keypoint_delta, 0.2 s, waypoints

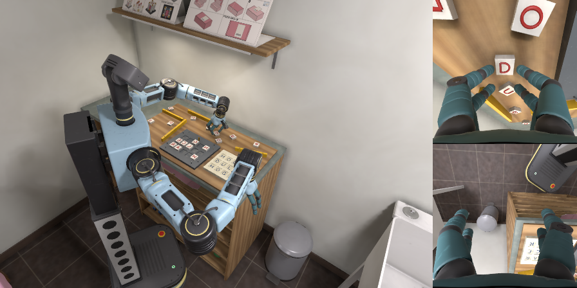R 144 804 629, 0 100 0, -83 0 55, 112, tips 19 -66 131, 19 66 131, -19 66 131, -19 -66 131. L 38 925 1258, -16 96 24, -83 0 -55, 34, tips 18 26 131, 19 -24 131, -19 -25 131, -19 24 131. Base. Camera 967, 3 64 77, 100 -5 0

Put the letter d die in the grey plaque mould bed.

R500500500t500500500i500500500m500500500r500500500 L500508500496499498504499503t500501500i500498501m500498501r500502501 B500500500
